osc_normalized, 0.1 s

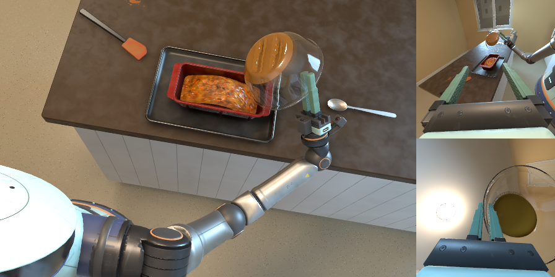R 507 -485 1179, 57 37 73, 50 55 -67, 10. L 348 201 1234, 44 -88 -16, -90 -44 -3, 80. Camera -8 -280 1995, 37 0 -93, 16 -99 6

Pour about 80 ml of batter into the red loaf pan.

[0.001, 0.038, 0.022, -0.060, 0.002, 0.000, 1.00, 0.000, 0.000, 0.000, 0.000, 0.000, 0.000, -1.00]
